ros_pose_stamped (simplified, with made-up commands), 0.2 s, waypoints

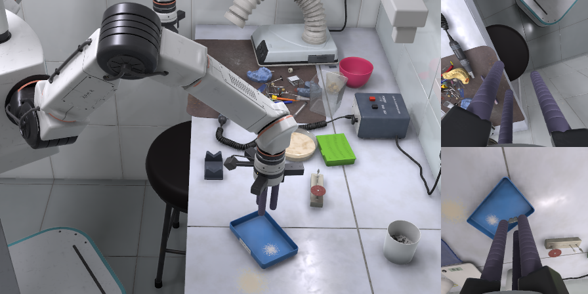R 459 -531 78, 0 1 -100, -2 100 1, 23. L 525 52 151, -3 -5 -100, -77 64 0, 56. Camera -247 -1356 1153, 44 63 -64, 83 -55 3
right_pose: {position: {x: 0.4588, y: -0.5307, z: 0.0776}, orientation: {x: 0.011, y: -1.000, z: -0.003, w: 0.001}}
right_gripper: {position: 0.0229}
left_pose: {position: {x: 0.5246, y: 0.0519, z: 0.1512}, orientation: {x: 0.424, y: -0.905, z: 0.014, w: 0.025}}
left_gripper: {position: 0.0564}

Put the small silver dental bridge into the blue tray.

right_pose: {position: {x: 0.4482, y: -0.5511, z: 0.0551}, orientation: {x: 0.003, y: -1.000, z: -0.001, w: -0.002}}
right_gripper: {position: 0.0182}
left_pose: {position: {x: 0.5251, y: 0.0525, z: 0.1510}, orientation: {x: 0.424, y: -0.905, z: 0.015, w: 0.025}}
